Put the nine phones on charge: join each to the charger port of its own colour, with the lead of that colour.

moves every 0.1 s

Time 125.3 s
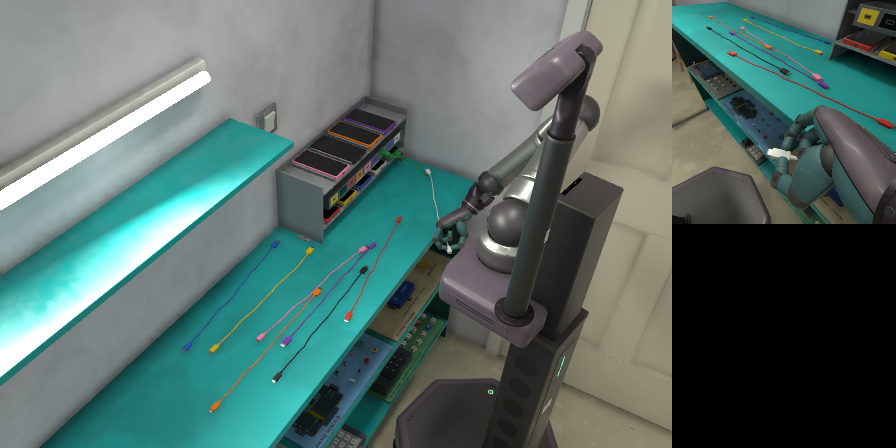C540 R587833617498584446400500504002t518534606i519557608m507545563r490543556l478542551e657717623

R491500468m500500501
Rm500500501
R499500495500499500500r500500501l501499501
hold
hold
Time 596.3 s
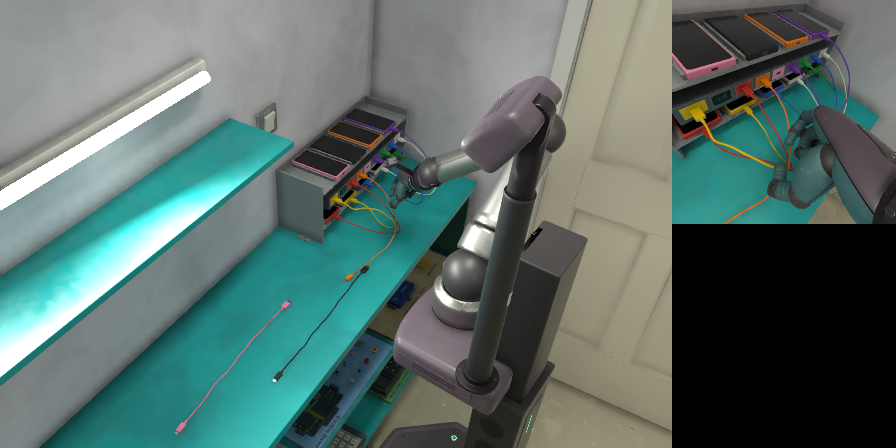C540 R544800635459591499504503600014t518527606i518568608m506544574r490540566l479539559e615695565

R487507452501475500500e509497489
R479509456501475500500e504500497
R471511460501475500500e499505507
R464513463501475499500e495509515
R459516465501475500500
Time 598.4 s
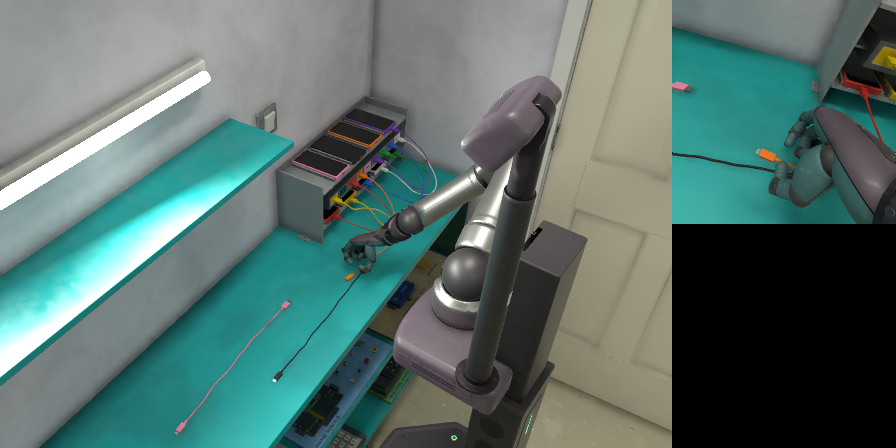C540 R517833600474592471425500566010t517529606i518565607m506544574r490540566l479539559e615725587

R488520492t500500501i500499501m500500501r500500501
R492519494t500502499i500496499m500500499r500500499l500500499e506533507
R496516497t500498501i500501501m500500501r500500501l500500501e504525505
R499514498t500499501l500500501e504521503
R500509499m500500501e502512502
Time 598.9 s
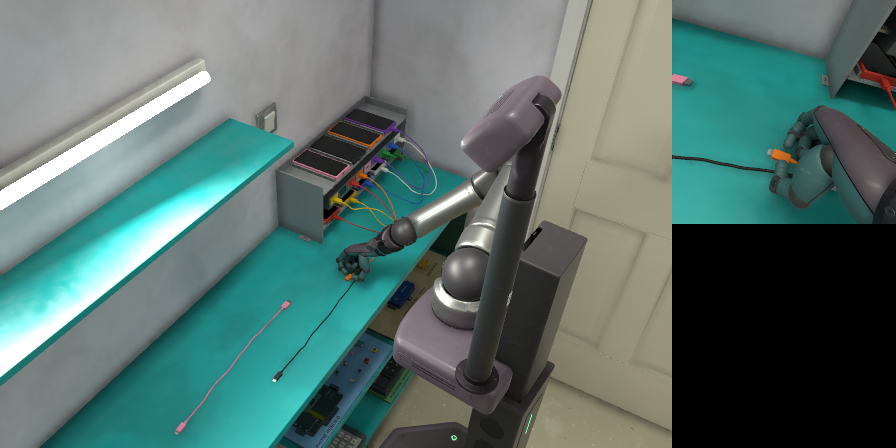C540 R514841598473592471426500567009t517530606i518564607m506543574r490540566l479539560e616737590

R501505499e503508500
Re501505500
Rt499504501i500495500
hold
hold
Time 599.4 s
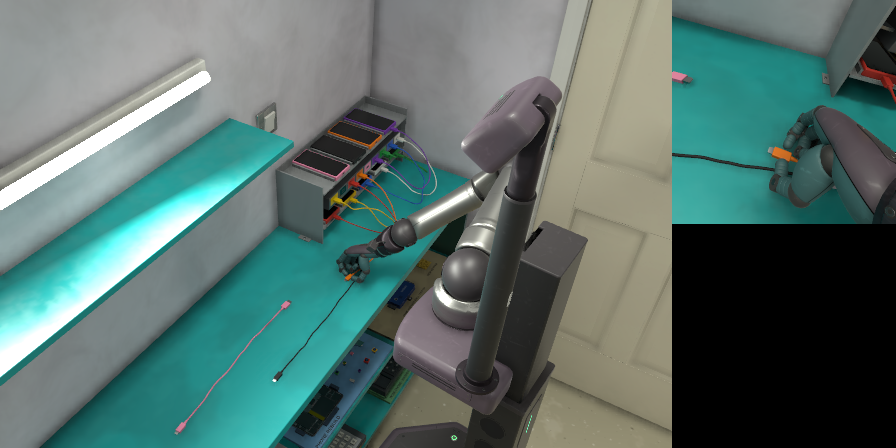C540 R514841598473592471426500567005t518532606i518561607m506543574r490540566l479539560e616738590

Ri500495500
Rt499503500
Ri500500501
Rt500504498i501496498m500500499r500500499l500500499
Rt500509495i502491495m500500497r500500497l501500497
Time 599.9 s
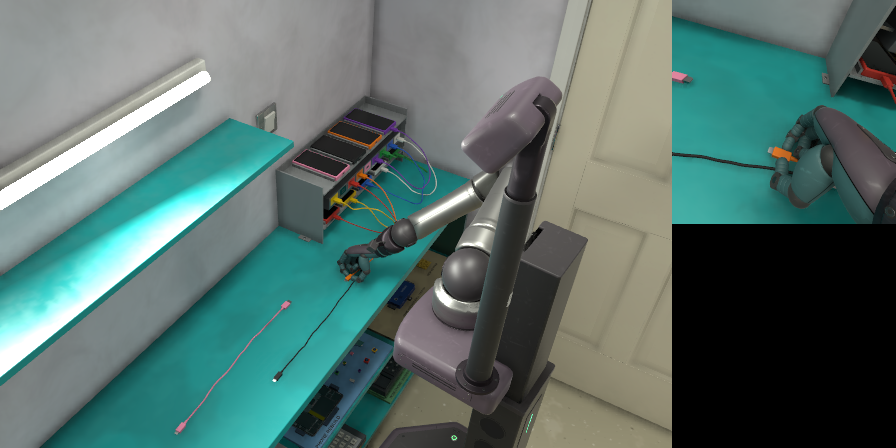C540 R514841598473592471426500567002t518534606i519558607m506543574r490540566l478539560e616738590

Rt501514493i503487492
R500498499i502487493m500500497r500500497l501501497
R500491500m500500497r500500497l501500497
R500480499m500500497r500500497l501500498
R500471499t500510496i500490495m500500497r500500497l500500498
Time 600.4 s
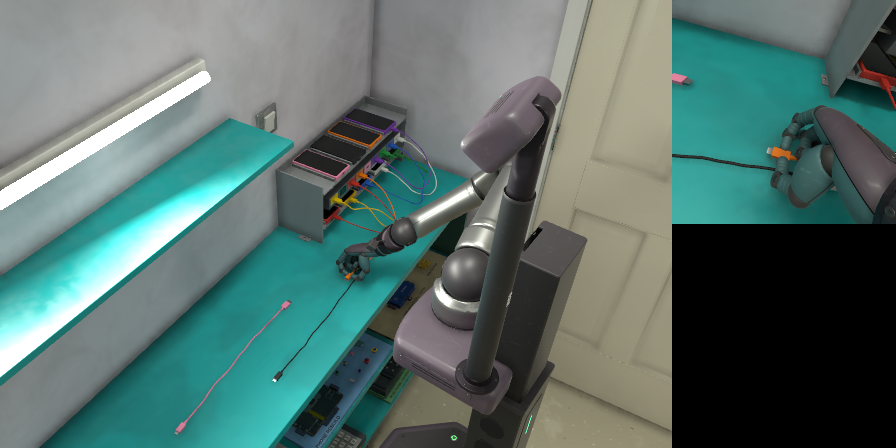C540 R514839598473592471426500567001t518535606i522557608m506543569r490540561l479539555e616735590

R500474499t500506498i498494497m500500497r500500497l500500498
R500484499m500500497l500500498
Ri499493496m500500497r500501498l500501498
Rm500500497r500501498
hold
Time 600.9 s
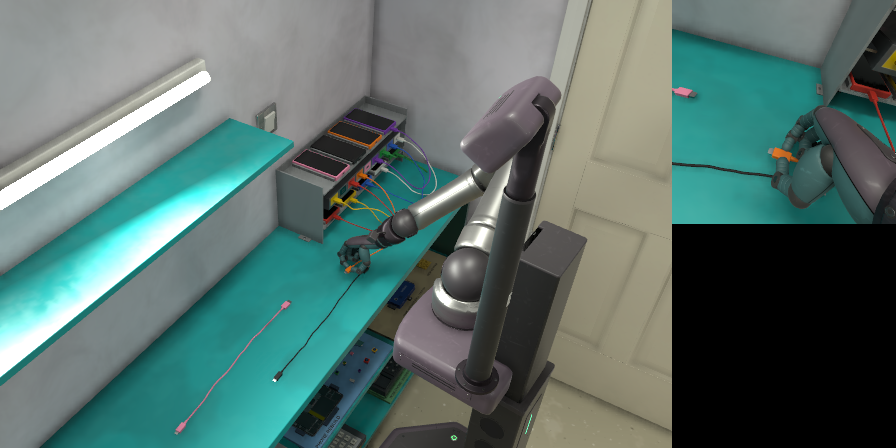C540 R514833598473592471426500567001t518534607i518557608m506544564r490541558l479540552e614727588

Rt500506497m500501499r500501499l500501499
hold
hold
Rm500501499r499501499l500501500
R501500499
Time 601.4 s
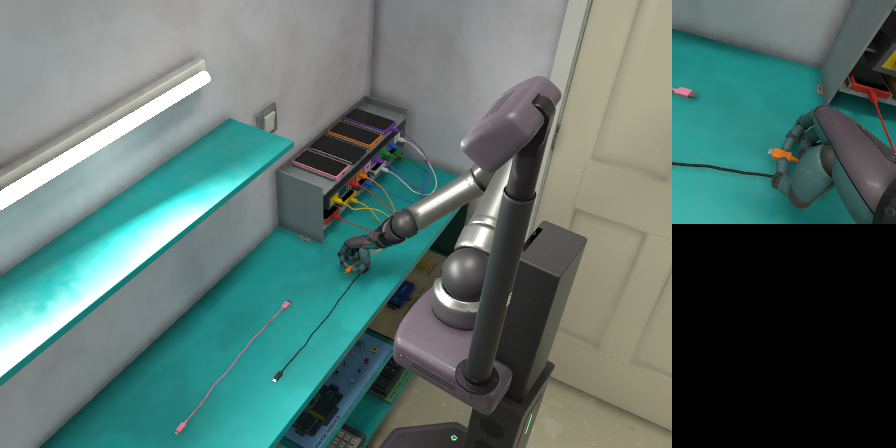C540 R514833598473592471426500567002t517534606i518557608m506545562r490542556l478542551e614727588

hold
hold
R505485504500506500500
R510470509499512501500e516481483
R515457513498517502500e522471475
R517453514498519503500
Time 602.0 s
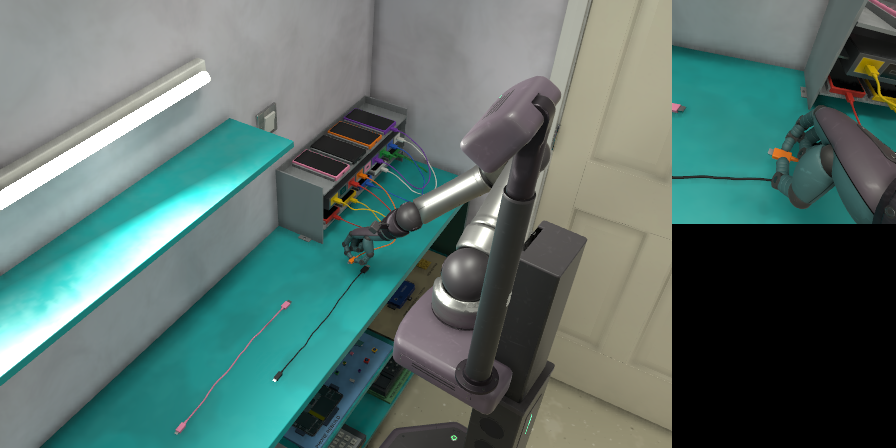C540 R517824601469591473435500576002t517534606i518557608m506545562r490542556l478542551e618723584

R517452515498519503500
R517453517498520503500
R519456522498521502500
R520459526499522502500
R522463532499523501500e503471472
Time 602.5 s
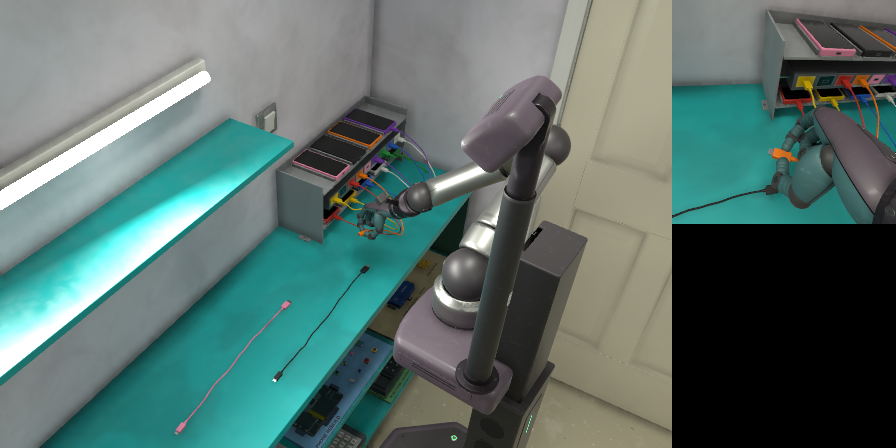C540 R524807610459590482459500591002t517534606i518557608m506545562r490542556l478542551e623708572

R523466536500524501500e501474475
R523467539500524500500e496474478
R524468540500524500500e491474480
R523468541500524500500
R523469541500524500500
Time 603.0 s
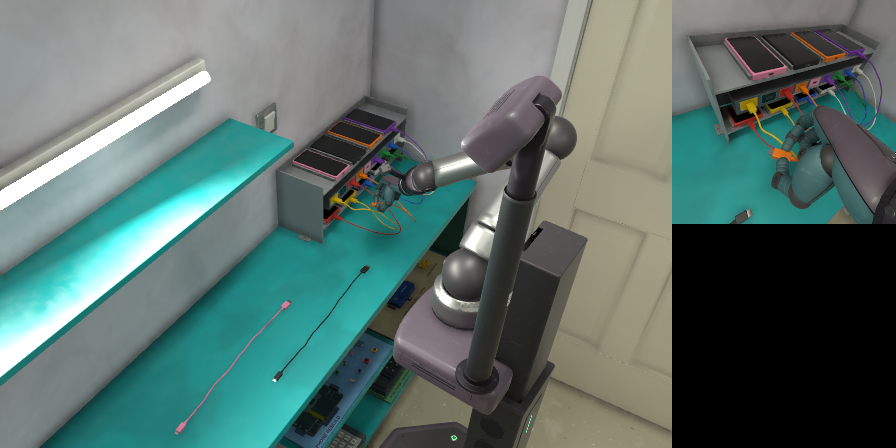C540 R533794626455589496491500600002t517534606i518557608m506545562r490542556l478542551e621698563

R523472543500524500500
R521476546500523500500e486489497
R520482551500521500500e490499508
R518488555501519500500t499506497r500501500e492508517
R517493559501518500500e491513523
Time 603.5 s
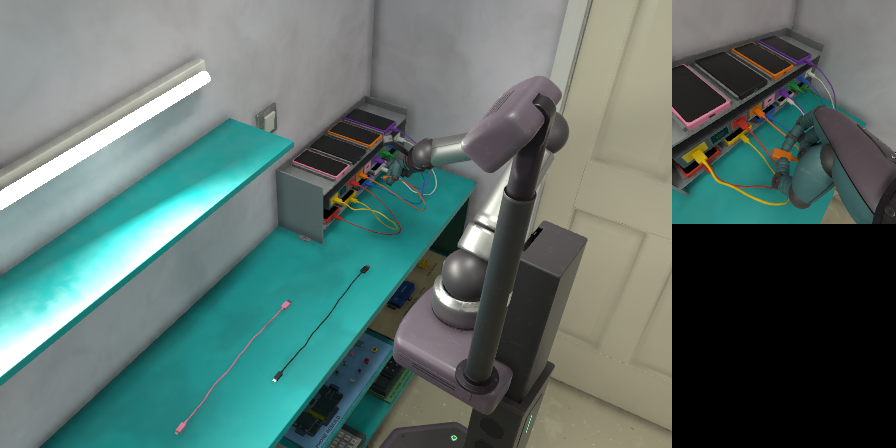C540 R542786647456589509521500598002t517534606i518557608m506545562r490543556l478542551e616693562

R516496560501518500500e490517527
R515497561500517500500t501508496i502491495
R515498561500517500500t501506497i502492496r500500499
R512500559500516500500t500506497
R508503556500515500500t500508496i501492495
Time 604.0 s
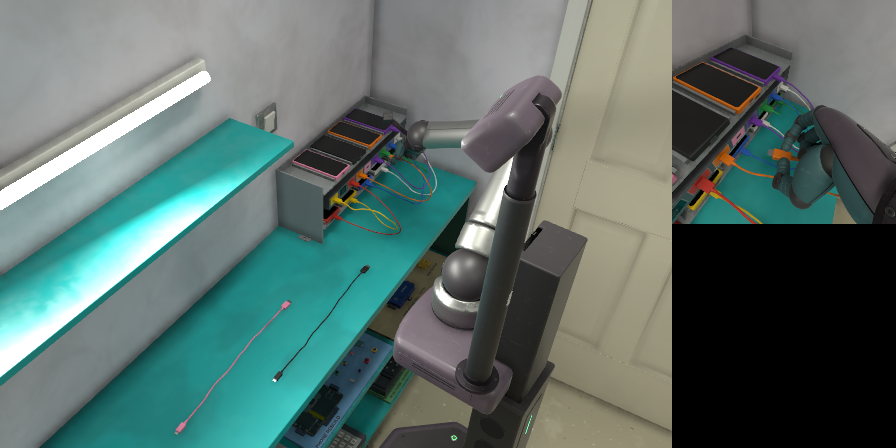C540 R548785672459589519543501590002t516534606i519557609m506545562r490543556l478542551e612701573

R503507549501511499500t500509495i501491494
R498510542501507499500t501510495i502489493
R495512536501505499500t502512494i503488492
R492513533501504500500t502513493i502487491
R491514532t501509496i496492496
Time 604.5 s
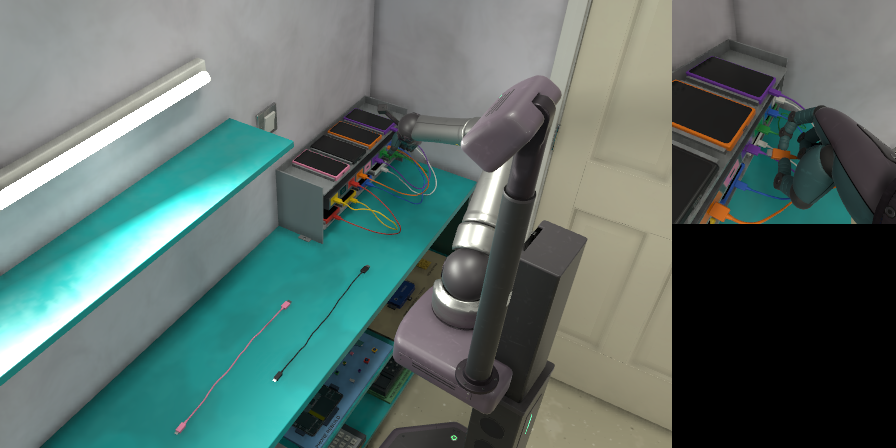C540 R547790689462589523551500586002t515535606i521557608m506545562r490543556l478542551e605711585

R491514530501503500500t502507497i496494497
R493510521t502506497
Ri502493495
hold
Ri501493496
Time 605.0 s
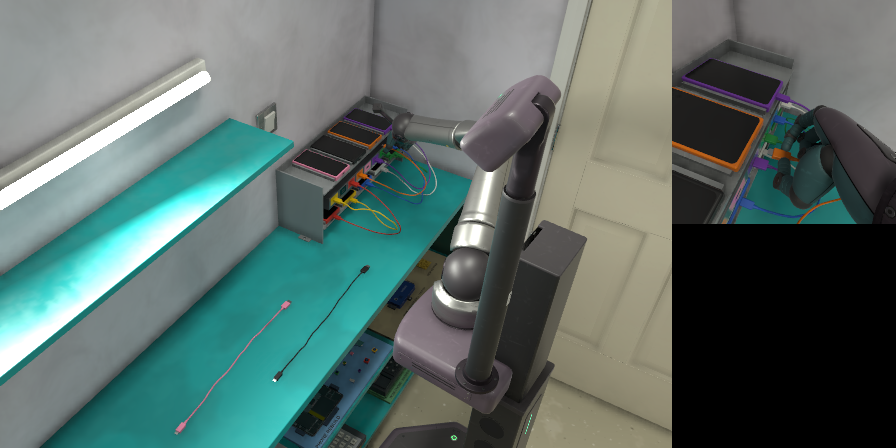C540 R545793696462589524553500585002t516534606i519557608m506545562r490543556l478542551e600718590

hold
hold
hold
hold
R500498498
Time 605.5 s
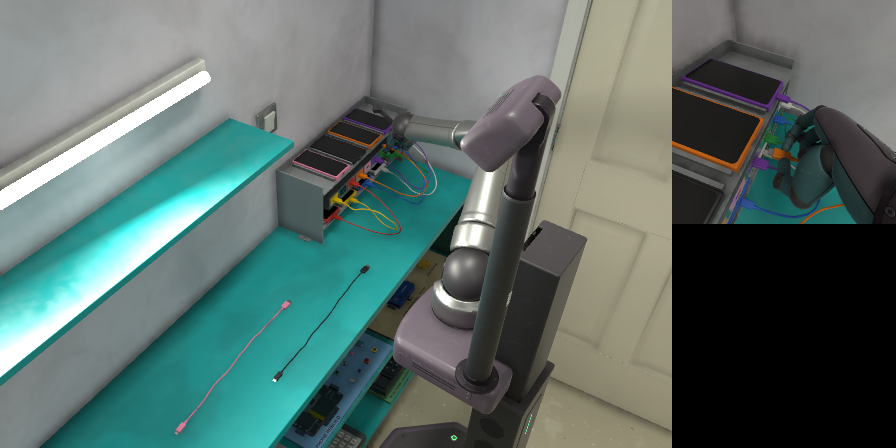C540 R545793696462589524553500585002t516534606i519557608m506545562r490543556l478542551e600718590

hold
hold
R500498499
R499498500499501499500
R497497501498504496500
R495496502497506493500
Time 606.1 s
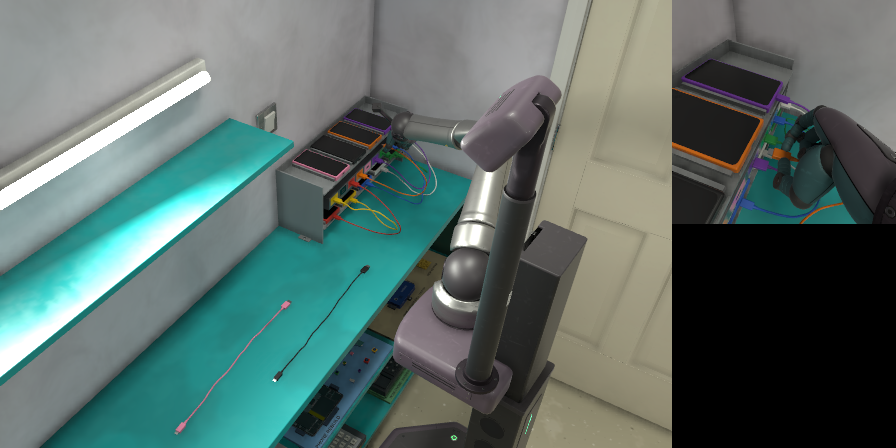C540 R545793696463590524554500584002t516534606i519557608m506545562r490543556l478542551e599718591

R494496502496508491500
R493496503496507492500
R492497504
R492498504
R494499503
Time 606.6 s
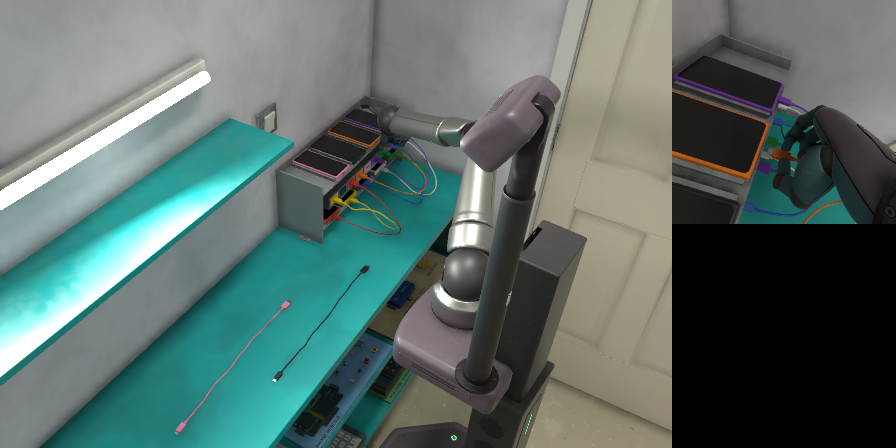C540 R542792698473594522561498580002t516534606i519557608m506545562r490543556l478542551e590719593

hold
hold
hold
R499499499502501499500
R498500499
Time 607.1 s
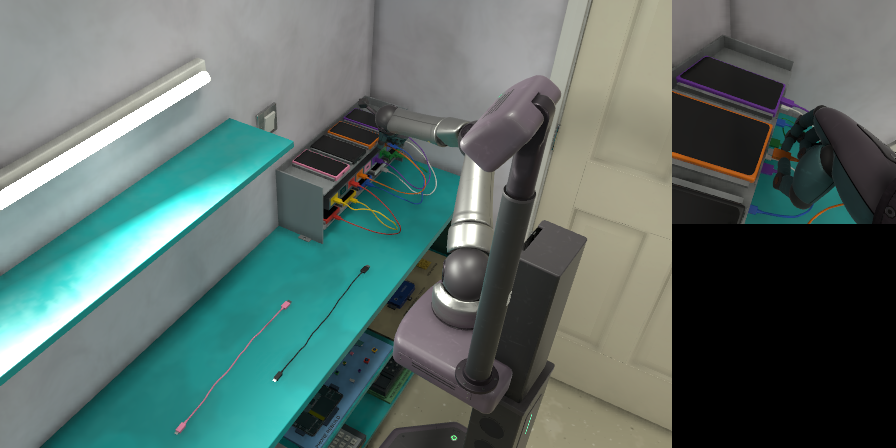C540 R542792699474594523561498579002t516534606i519557608m506545562r490543556l478542551e589720594

R497500499502501499500
R497499500501501499500
R497499501
R496499501
R495499501501501500500
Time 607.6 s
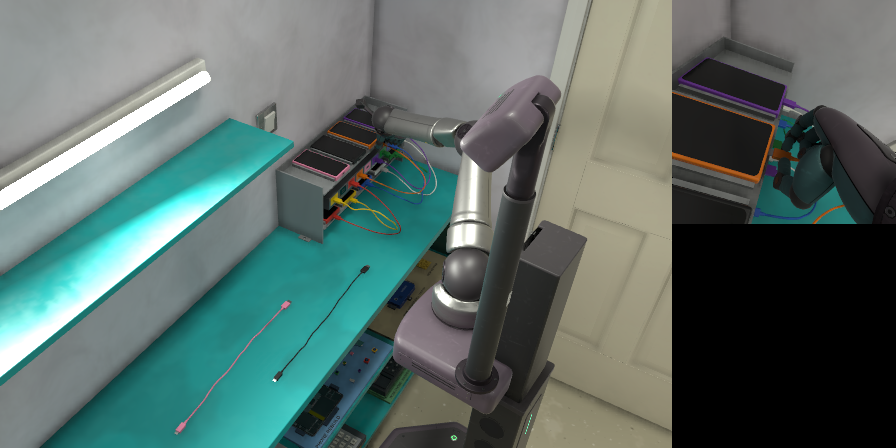C540 R540793699475594524562496578002t515534606i519557608m506545562r490543556l478542551e587720594

R495499500
hold
R497499499500501500500t503507497i501491495
R497499499t503509496i501490494
Rt503510495i502489493
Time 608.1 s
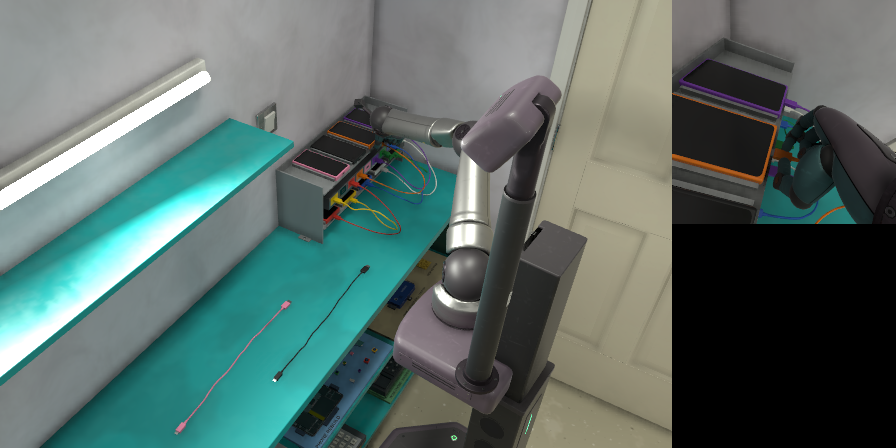C540 R540793700476594525563496577002t515534606i518557608m506545562r490543556l478542551e586720595

Rt503512494i503488492
Rt503513493i503486491
Rt503514493
hold
hold
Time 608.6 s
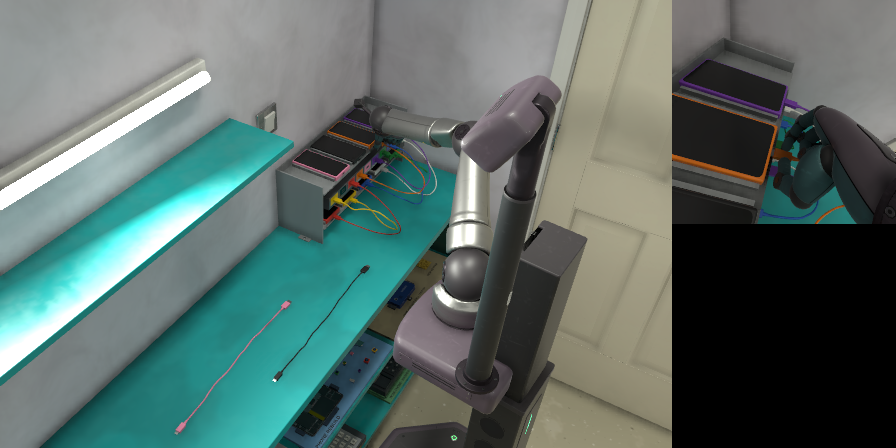C540 R539793700476594525563496577002t516535606i519558608m506545562r490543556l478542551e586720595

hold
hold
R497499499499500501500t504516491i503483489m500500501
R496499499498500501500t505525484i505476481r500500501
R494499500498501501500t506527481i506474478
R493499500t507528480i507473477
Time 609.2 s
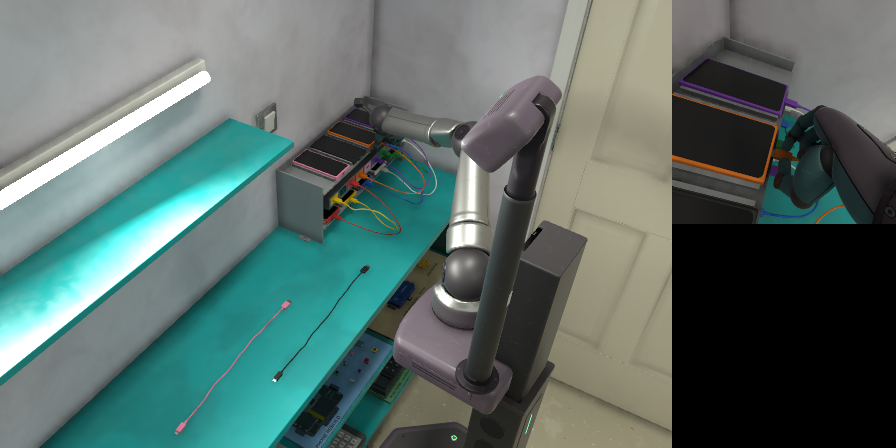C540 R539792700475594524564497577002t515535606i519558609m506545563r490543556l478542551e586721595

R492499500r500501499
R492499500500501501500
R493499500
hold
hold
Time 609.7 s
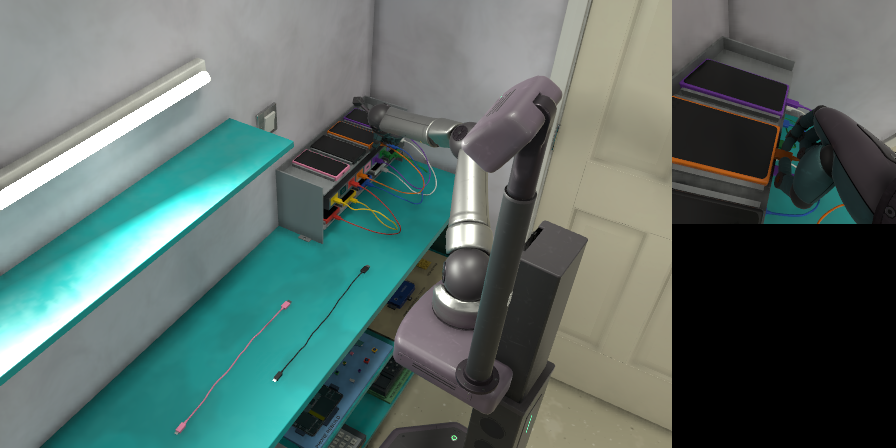C540 R538792700475594524565498576001t515536606i518558609m506545563r490543556l478542551e584722595

R494499499
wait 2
R496499499501497499500t504515492i504483490
R498499500502495499500t500499500i500499500
R499499500t500498500i500502500
Rt500496500i499504500
Rt501494502i499506499m500499503r500499502l500499501
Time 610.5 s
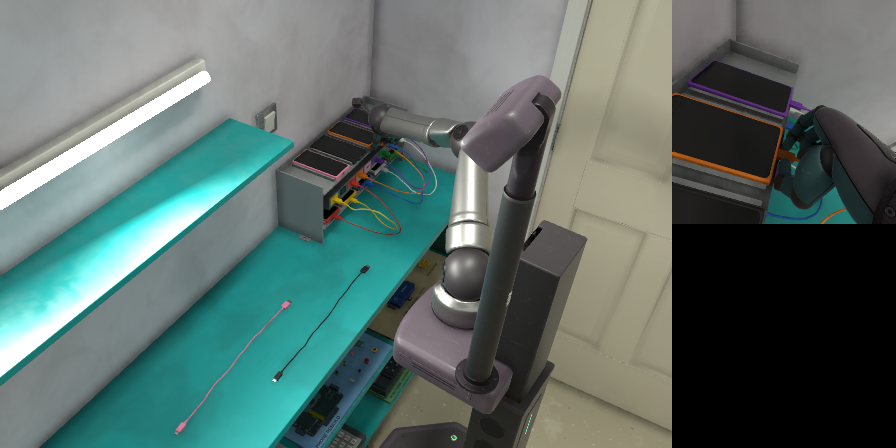C540 R537792701475594524562496579005t514533606i518560609m506545563r490543556l478542551e585721595

Rt502496500m500499506r500498505l501498505
Rt502499500i500502499m500498507r500499504l500499503
R502498498t502501499m500500506r500497504l501498503
R507499494m500500505r500498504l501498503
R513499491i500499500
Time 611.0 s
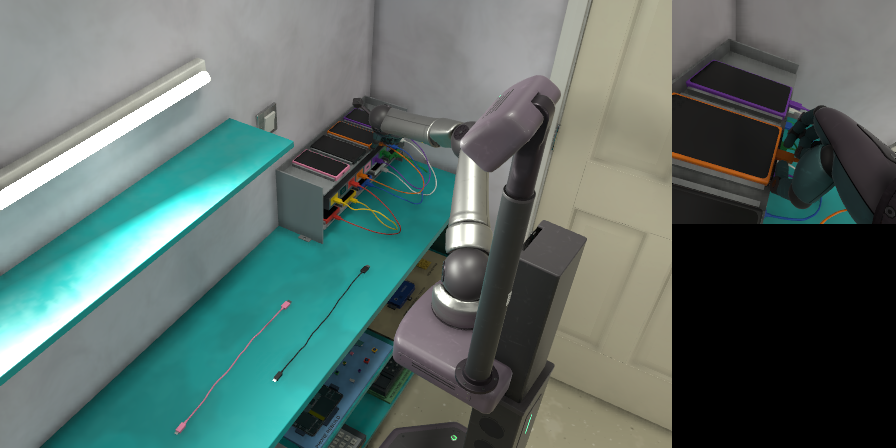C540 R538792701475594524562496579009t517530606i518564608m506544572r490540562l479539556e586721595

R518500487r500500502
R520499487r500500502l500500501
R515500489
Rl500501501
Rr500501501
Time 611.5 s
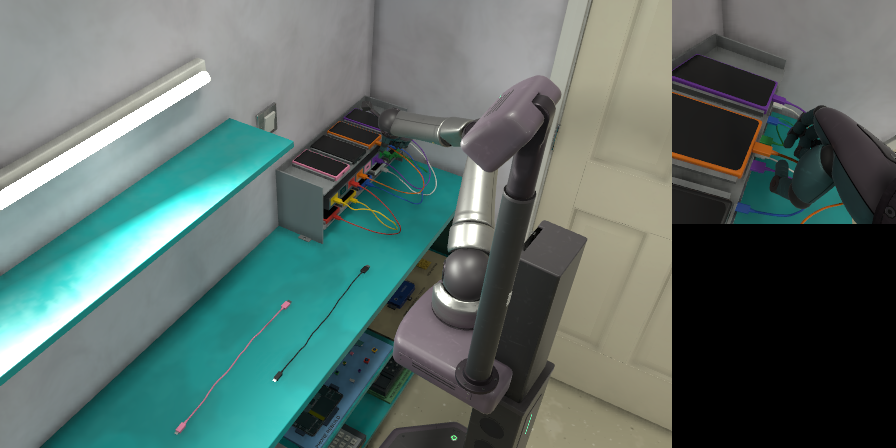C540 R545793697475594524562496579008t517531606i518564608m506544574r490540565l479538558e591717592

Rl500501501
hold
hold
R507487494t500499500i500501499
R513476486500501500500t500496500i500504499e514484489
R513471473500505500500
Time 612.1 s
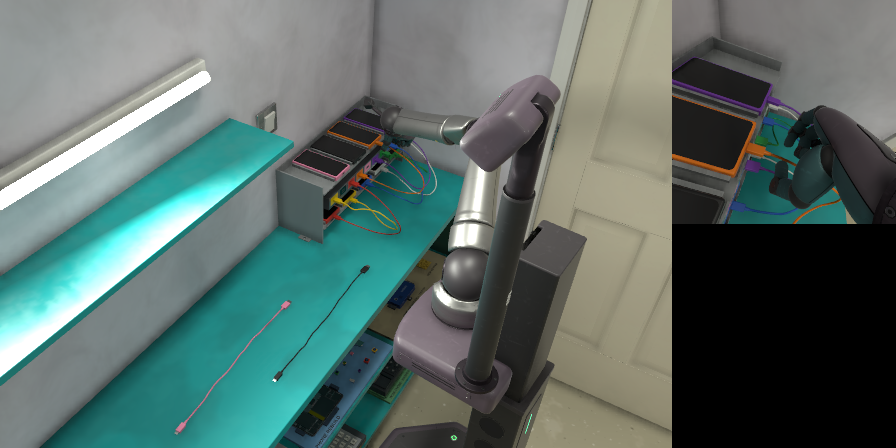C540 R547789694475594524562496578012t517528606i518566607m506544574r490541566l478539559e593715591

R507475459500511501500
R497485446500517501500
R489492438501521501500
R485498434501524501500
R484501434501525501500
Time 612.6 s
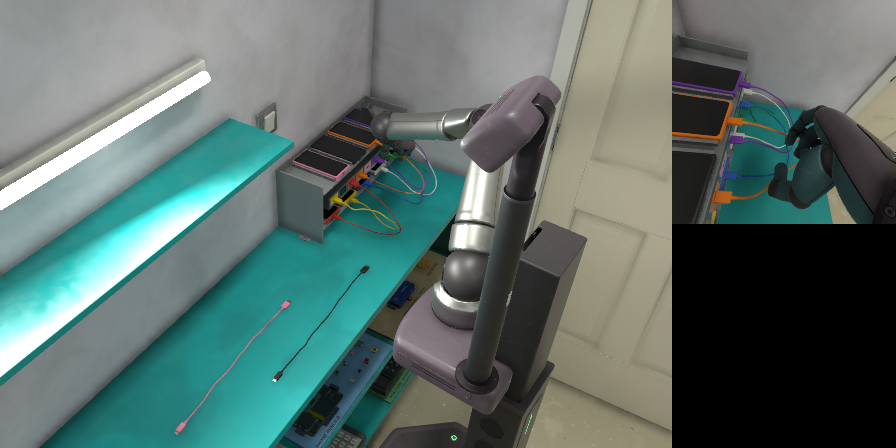C540 R545784673480593531579497561014t517527606i518568607m506544574r490541566l478539559e592702582

R483505436501525502500
R483509438501525501500
R483515439501525501500e475496500
R482520440501525501500e474503505
R482526440501525501500
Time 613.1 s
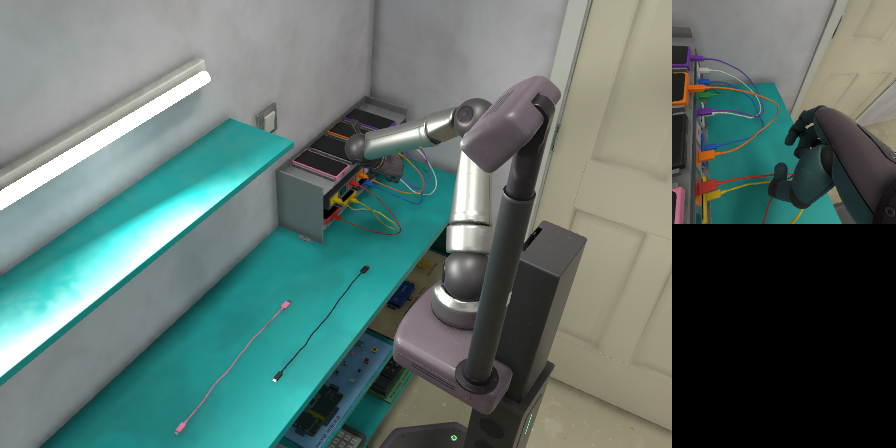C540 R538789650490592538595498530014t517527606i518568607m506544574r490541566l478539559e582697580

R481531441501525501500
R481536443501524501500
R481541444501524501500
R481543447501524501500
R482545448501524500500
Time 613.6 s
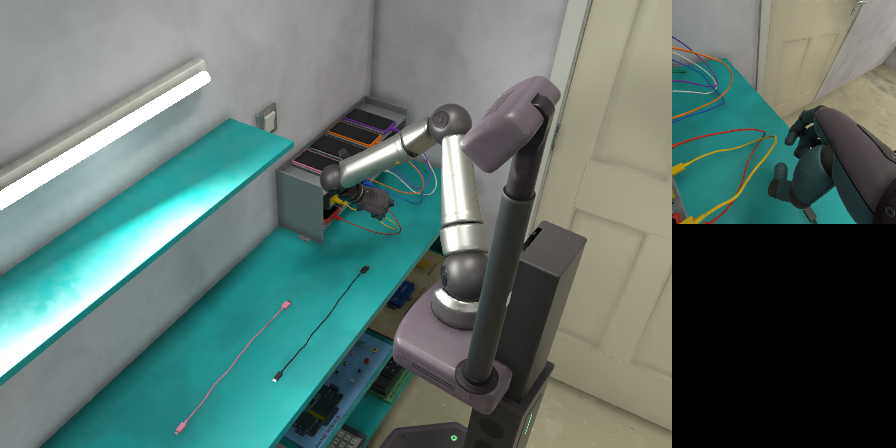C540 R530804628502591541600499497014t517527606i518568607m506544574r490541566l478539559e569704585

R482546449501524500500
R482546449501524500500
R483545451502524500500e466540514
R484544453502523500500
R486541457502521500500
